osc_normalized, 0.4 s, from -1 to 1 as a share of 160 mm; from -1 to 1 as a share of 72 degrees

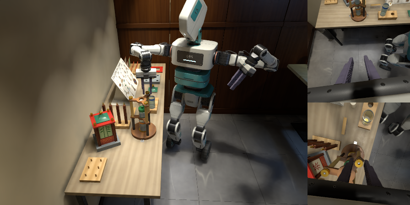R 541 -158 299, 0 0 -100, -46 89 1, 36. L 361 350 368, 25 -43 -87, -86 -50 0, 36. Base. Camera 1631 458 1060, -73 -38 -56, -45 89 -3

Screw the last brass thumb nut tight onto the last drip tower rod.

[0.003, -0.003, 0.001, 0.000, -0.001, 0.022, 0.70, 0.000, 0.000, 0.000, 0.000, 0.000, 0.000, 0.44, 0.000, 0.000, 0.000]
